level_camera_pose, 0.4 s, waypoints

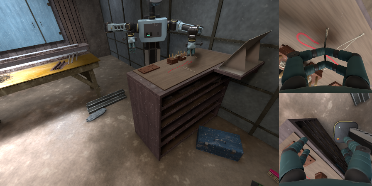R -99 375 1288, 0 100 0, 4 0 100, 89, tips 18 -53 131, 19 53 131, -19 53 131, -19 -53 131. L 425 430 1139, 0 100 -1, -20 -1 -98, 0, tips 19 4 109, 19 -6 110, -19 -5 109, -19 5 110. Base. Camera 1403, -5 57 82, 100 8 0
R475594572500600500504500600089t500500500i500500500m500500500r500500500 L606608535500600499480499402000t500500500i500500500m500500500r500500500 B500500500

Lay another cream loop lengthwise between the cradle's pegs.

R475594572500600500504500600090 L596602551500600500535500406000t500486486i500521478m500520478r500480479
